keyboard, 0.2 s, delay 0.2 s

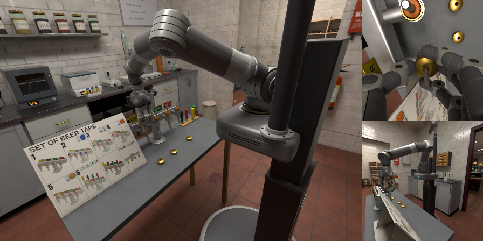R -228 380 850, 1 100 0, 55 0 -83, 33, tips 0 -23 175, 30 6 173, 0 33 180, -30 5 172. Base. Camera 1392, -3 42 91, 100 6 0

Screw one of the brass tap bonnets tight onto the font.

> r1 z4 thumb 0 -8 2 index 0 3 1 middle 0 10 1 ring 0 3 1
